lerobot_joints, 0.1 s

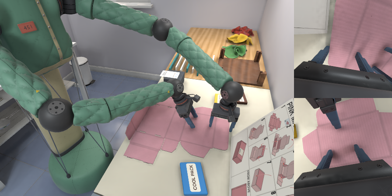R joints 62 2 -87 71 35 -66 62, 862 259 18, 49 13 -86, 26 -96 0, 68. L joints 71 28 -87 52 82 -76 -50, 986 294 14, -4 -1 -100, -96 -27 4, 83. Torso joints 783. Base. Camera 1113 -410 699, -50 62 -61, 80 59 -6
{"right_j1.pos": 62.1, "right_j2.pos": 1.8, "right_j3.pos": -86.7, "right_j4.pos": 70.8, "right_j5.pos": 35.5, "right_j6.pos": -66.4, "right_j7.pos": 61.9, "right_grip.pos": 62, "left_j1.pos": 70.6, "left_j2.pos": 28.2, "left_j3.pos": -87.1, "left_j4.pos": 52.5, "left_j5.pos": 81.5, "left_j6.pos": -76.1, "left_j7.pos": -49.7, "left_grip.pos": 75, "t1.pos": 783.3, "forward.pos": 0.0, "left.pos": 0.0, "turn_left.pos": 0.0}

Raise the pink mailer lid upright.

{"right_j1.pos": 61.7, "right_j2.pos": 1.5, "right_j3.pos": -87.0, "right_j4.pos": 69.7, "right_j5.pos": 35.8, "right_j6.pos": -66.0, "right_j7.pos": 61.4, "right_grip.pos": 62, "left_j1.pos": 70.3, "left_j2.pos": 29.0, "left_j3.pos": -87.1, "left_j4.pos": 54.5, "left_j5.pos": 81.7, "left_j6.pos": -77.0, "left_j7.pos": -48.7, "left_grip.pos": 73, "t1.pos": 781.9, "forward.pos": -0.2, "left.pos": 0.0, "turn_left.pos": 0.0}
